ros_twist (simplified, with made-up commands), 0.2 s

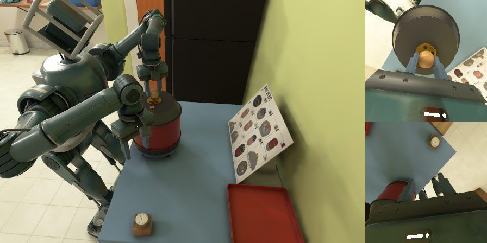R 421 -293 305, 0 0 -100, -50 -87 0, 58. L 365 22 311, 0 1 -100, 80 60 0, 36. Base. Camera 660 -734 803, -17 76 -62, 97 24 2

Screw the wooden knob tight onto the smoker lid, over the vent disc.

right_twist: {linear: {x: 0.000, y: 0.000, z: 0.000}, angular: {x: 0.00, y: 0.00, z: 0.00}}
right_gripper: {position: 0.058}
left_twist: {linear: {x: 0.001, y: 0.002, z: -0.001}, angular: {x: -0.05, y: 0.02, z: -1.89}}
left_gripper: {position: 0.000}
cmd_vel: {linear: {x: 0.000, y: 0.000}, angular: {z: 0.00}}
